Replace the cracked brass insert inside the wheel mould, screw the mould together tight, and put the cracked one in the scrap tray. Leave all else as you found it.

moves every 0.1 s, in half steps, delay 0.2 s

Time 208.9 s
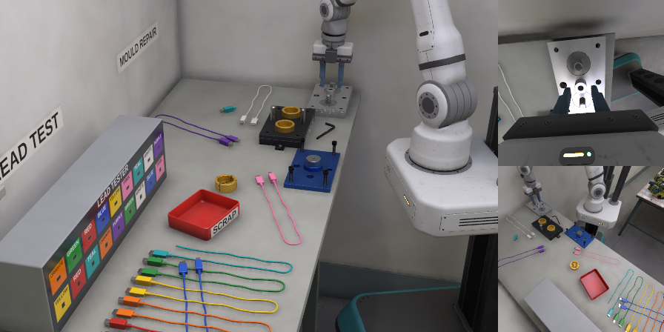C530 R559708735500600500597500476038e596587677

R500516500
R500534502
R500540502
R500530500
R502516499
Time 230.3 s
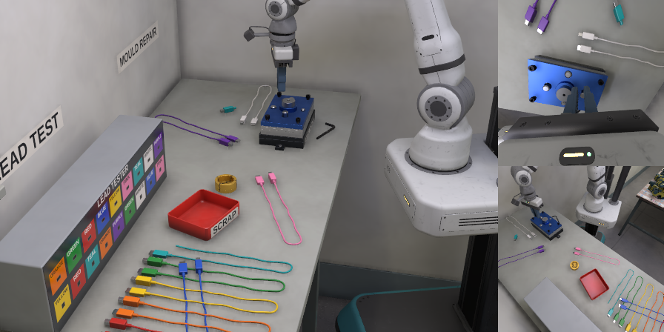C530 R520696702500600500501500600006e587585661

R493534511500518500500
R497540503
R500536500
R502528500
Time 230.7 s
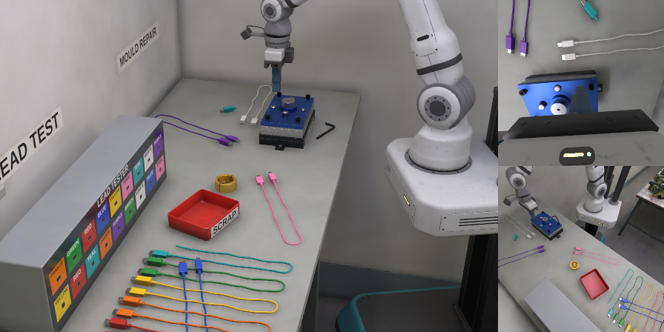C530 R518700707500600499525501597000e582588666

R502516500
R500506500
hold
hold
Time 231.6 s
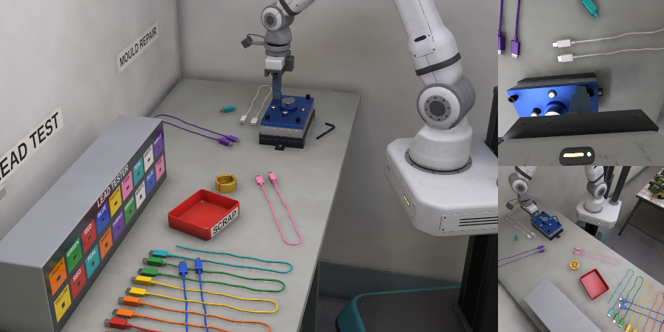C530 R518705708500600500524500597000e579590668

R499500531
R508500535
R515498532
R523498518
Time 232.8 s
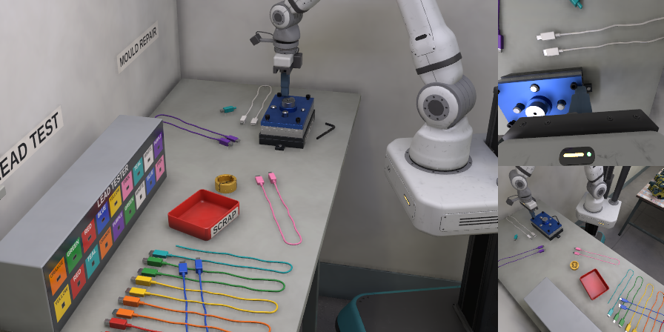C530 R524706713500600500524500597000e582589669

R468498497
R461498507
R466498514
R483498521
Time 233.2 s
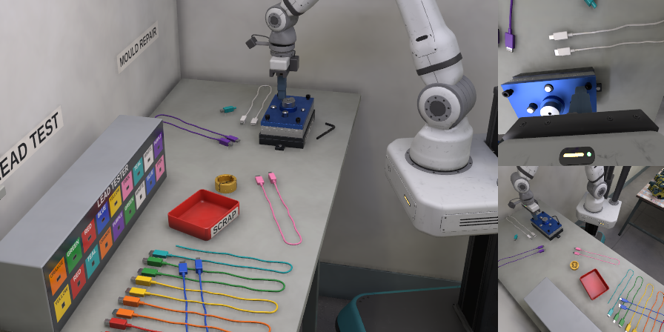C530 R520706708501600500524500597000e580589668

R495498532
R507498539
R514498534
R523500516
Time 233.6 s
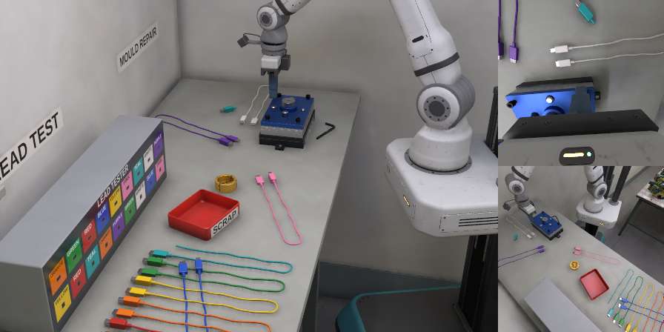C530 R516706711500600500524500597000e577591670

R530500503
R537500499
R539500499
R548500499
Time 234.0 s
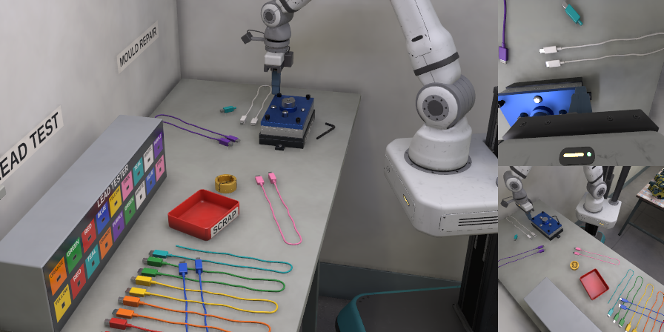C530 R519705717499600501524500597000e579591671

R564500490
R572496482
R568498481
R550500479
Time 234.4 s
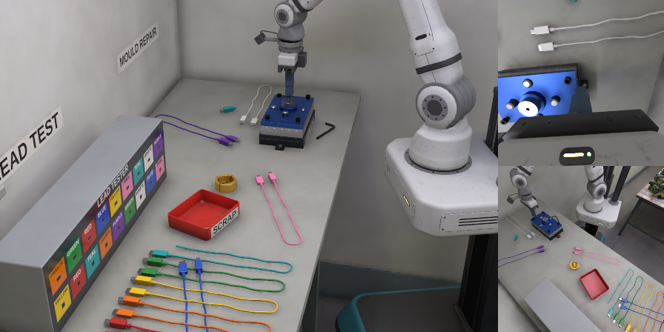C530 R529706715500600500524500597000e585588670

R532500477
R525500483
R526500488
R518500477
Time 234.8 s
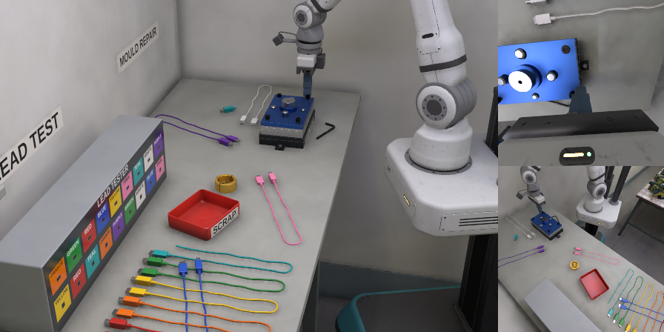C530 R540705711500600500524500597000e592584665

R503500468
R491500459
R484500465
R475500486
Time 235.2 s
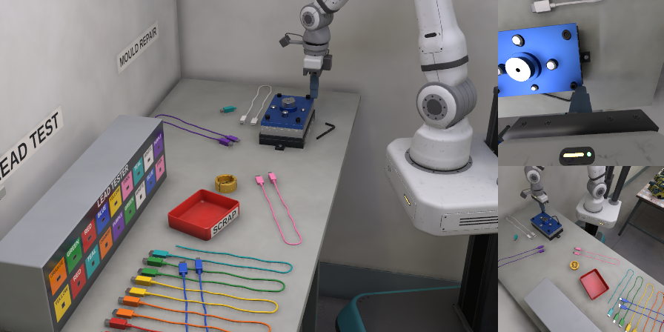C530 R544705708500600501525499597000e594583663

R469500499
R461500509
R463500516
R480498524
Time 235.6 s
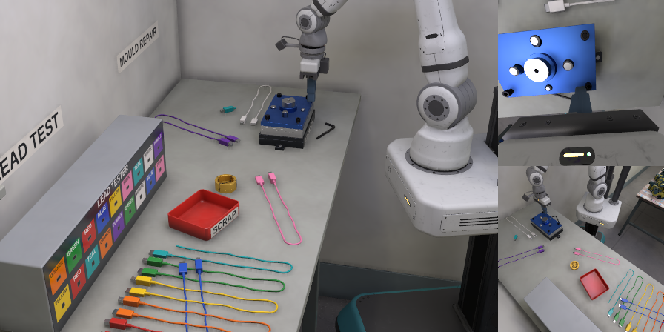C530 R541705703501600500524500597000e593583661

R494498534
R507498541
R514498534
R523500516
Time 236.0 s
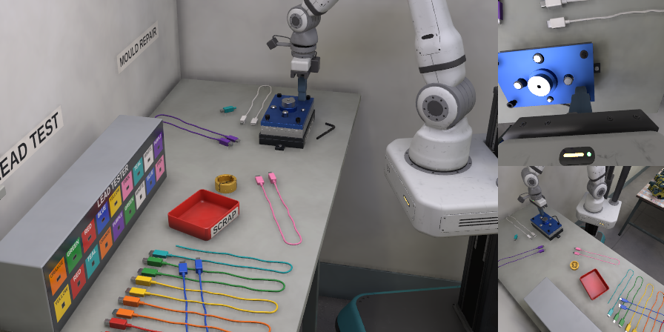C530 R536706707500600500524500597000e590585664

R530500503
R537500490
R535500484
R518498477
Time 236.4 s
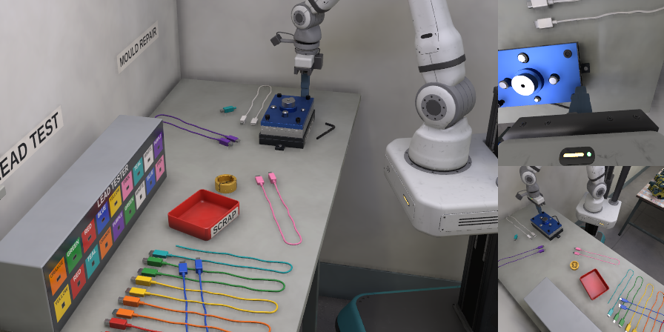C530 R539705712499600501524500597000e591584665

R503498468
R493498459
R484498463
R482498481
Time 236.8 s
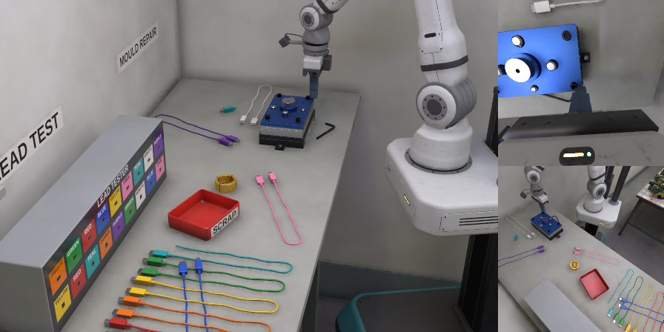C530 R544706708500600501525499597000e594583663

R481498495
R483498494
R485498486
R487490460
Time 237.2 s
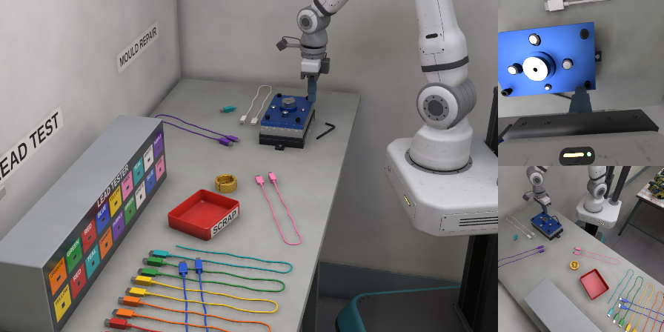C530 R542706703501600500524500597000e594583661

R483482441
R488486454
R496494483
hold
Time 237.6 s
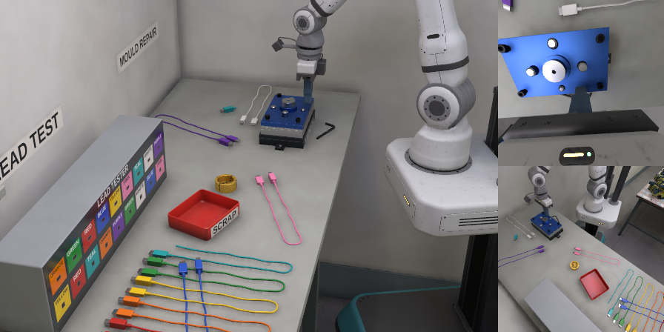C530 R538704696500600500524500597000e595582657

hold
R487500458
R474502420
R471506405
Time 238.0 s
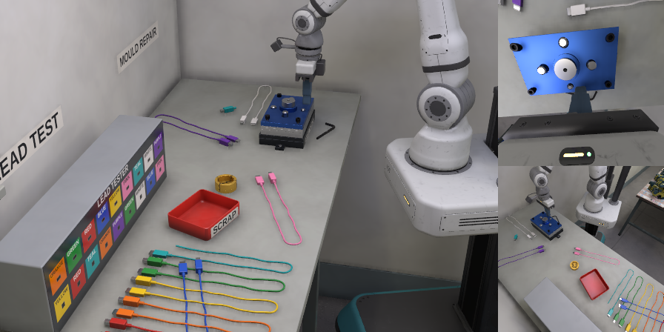C530 R538703693500600500524500597000e596582656

R478512419
R486512445
R493508468
R506504485
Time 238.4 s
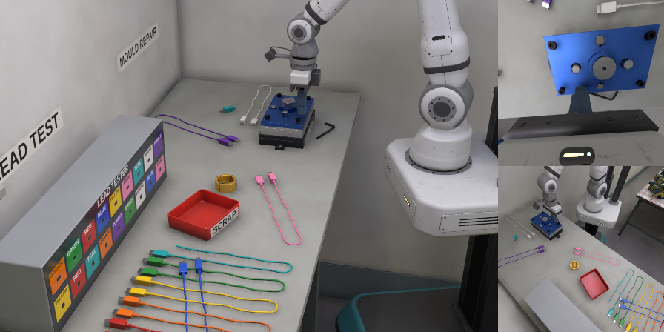C530 R533704677500600501524499597000e595581651

R517502490
R514502477
R503502468
R491502461
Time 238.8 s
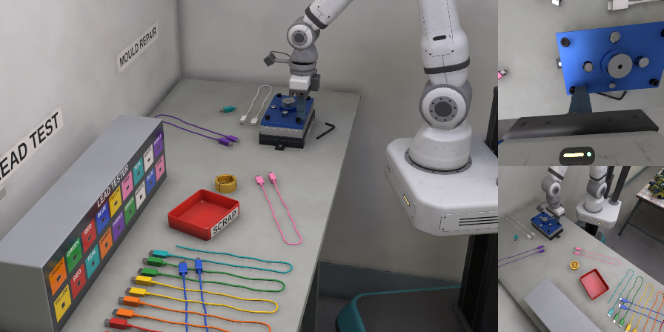C530 R533705673500600501524499597000e596581650

R485500468
R475500484
R469500499
R461500509
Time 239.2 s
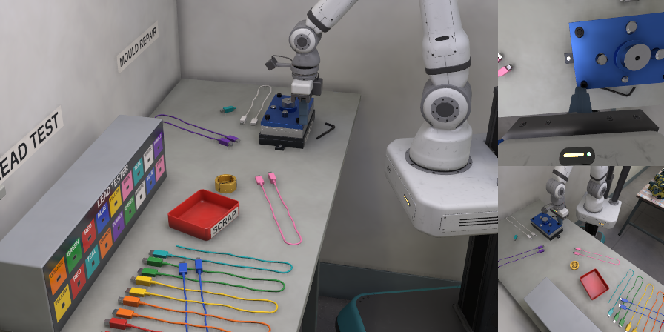C530 R534705667501600500524499597000e596581648

R466500514
R482498523
R497498530
R510498537
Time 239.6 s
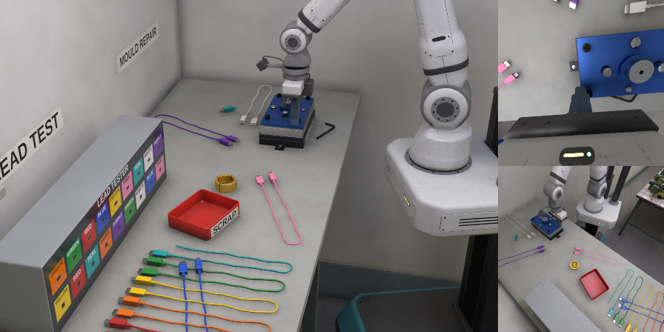C530 R527706666501600500524500597000e591582649

R514498534
R524498518
R530498503
R541498491
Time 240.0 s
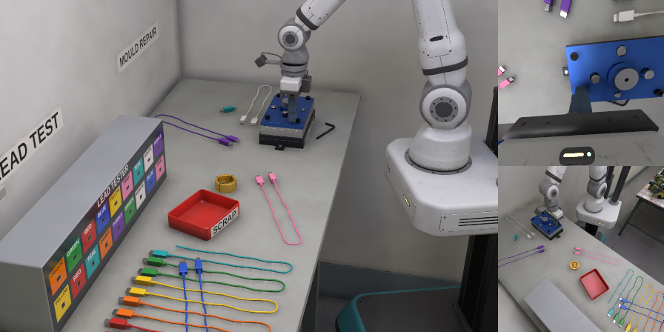C530 R527706673500600500524500597000e591582651

R541498483
R520498476
R502498467
R493498459
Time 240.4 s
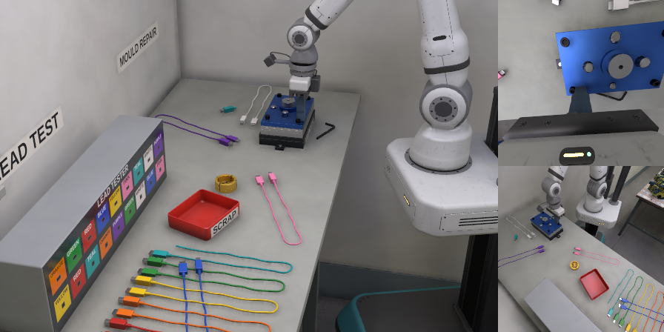C530 R533706673500600501525499597000e595581650

R486498466
R477498484
R470498497
R461498499
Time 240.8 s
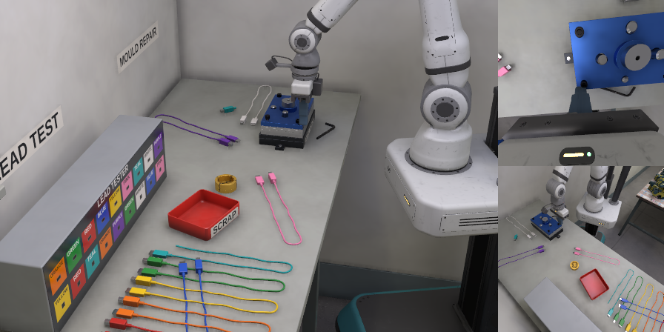C530 R534706667501600501524499597000e596581648

R461498499
R454498502
R438500512
R428502518
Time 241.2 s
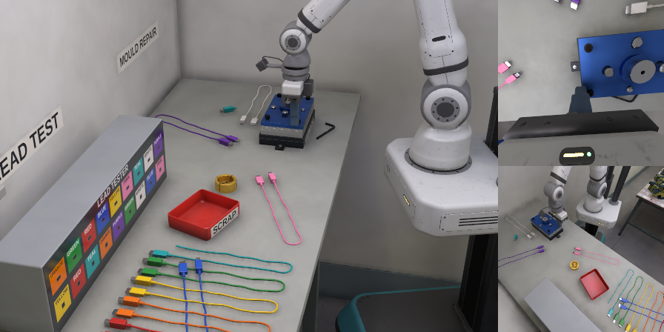C530 R527705665500600500524500597000e591582649

R432500519
R450498521
R468500523
R475500517
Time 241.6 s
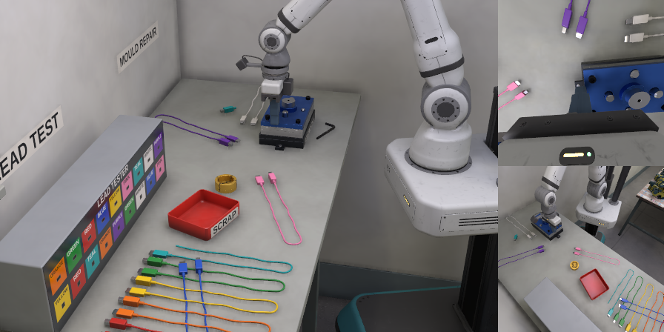C530 R514705668500600500524500597000e581586651

R474498512
R485498521
R497500530
R510500535
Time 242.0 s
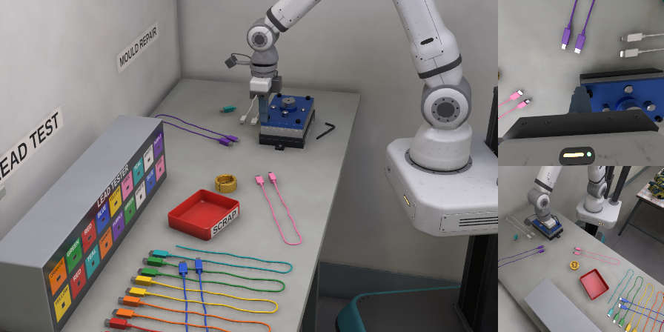C530 R508705671501600500524500597000e576588653

R513498532
R523500516
R531498501
R541500493
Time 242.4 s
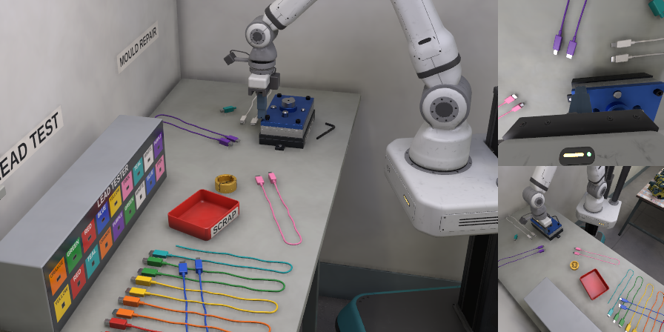C530 R507706678500600500524500597000e576588656

R543498483
R520498476
R502498467
R491498459
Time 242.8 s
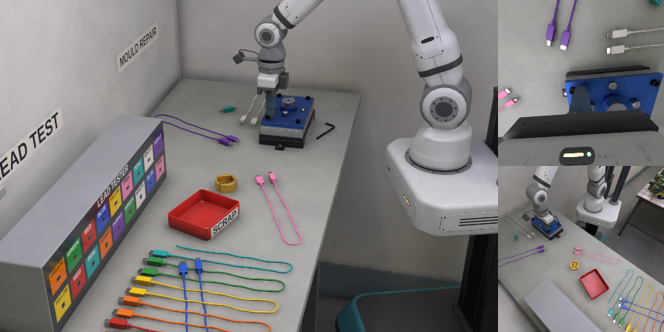C530 R513706678500600501524499597000e580586655

R484498463
R476498482
R468498497
R461498507
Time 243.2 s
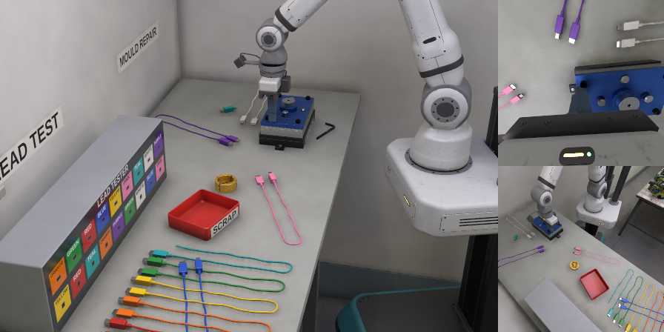C530 R514706672501600500524499597000e581586653

R466498514
R483498521
R497498530
R510498537
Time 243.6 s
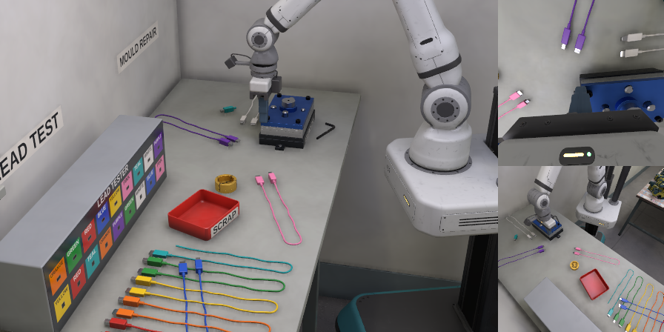C530 R508706671501600500524500597000e576588653

R513498532
R516498518
R517498506
R517498506
